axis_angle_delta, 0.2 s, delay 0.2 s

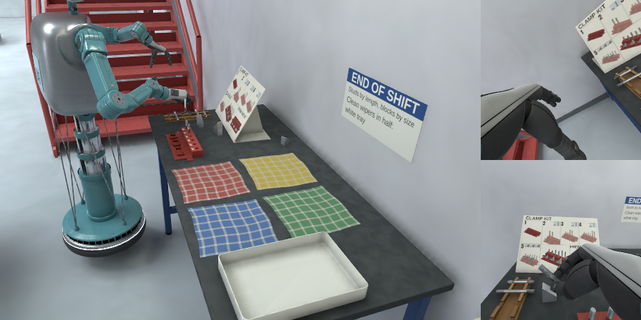R 443 -267 149, 52 44 -73, 78 -60 20, 7, tips 15 36 124, 21 58 125, 5 59 125. L 474 98 249, 0 0 -100, -100 0 0, 96, tips 15 12 123, 21 -106 124, 4 -106 125. Base. Camera -324 -1927 834, 49 72 -49, 84 -55 2

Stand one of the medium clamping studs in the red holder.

right position: -1.3 -3.7 0.7; rotation: 0.75 -0.56 -0.35 12.7; gripper: 0.0; thumb: 0.1 1.0 -0.3; index: 0.0 -0.7 -0.2; middle: 0.0 -0.3 -0.1
left position: 0.0 0.0 0.0
